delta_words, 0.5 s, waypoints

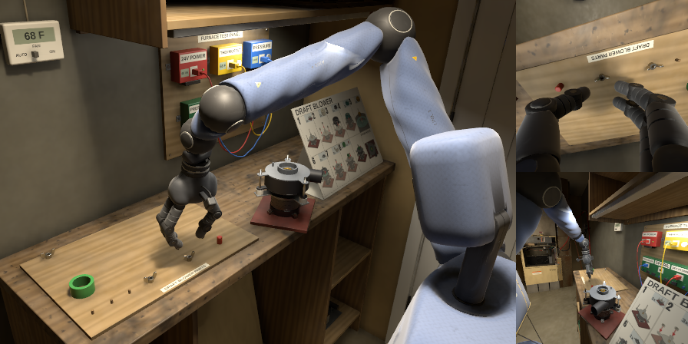R -142 574 875, -13 99 11, -85 -5 -53, 40, tips 0 -32 176, 15 30 178, -15 31 178. Base. Camera 654, 2 42 91, 100 -4 0

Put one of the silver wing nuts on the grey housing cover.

R left 1 down 46 tipaway 0 open 1t500500500i500500500m500500499 B500500500
